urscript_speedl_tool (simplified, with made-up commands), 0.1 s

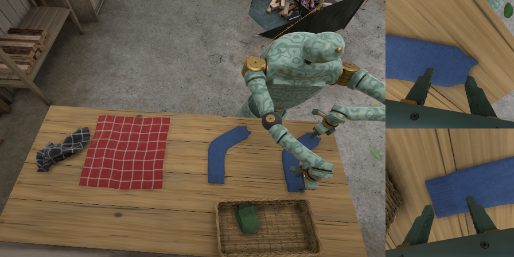R 535 1065 280, -1 100 0, 6 0 100, 54. L 689 1063 541, 0 100 -1, 88 0 47, 51. Base. Camera 1900, 1 88 48, 100 -1 0

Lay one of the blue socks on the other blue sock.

right: speedl(in_tool([0.000, 0.000, 0.000, 0.00, 0.00, 0.00]), a=5)
right: rq_move(130)
left: speedl(in_tool([0.000, 0.000, 0.000, 0.00, 0.00, 0.00]), a=5)
left: rq_move(136)
set_base([0.000, 0.000, 0.00])
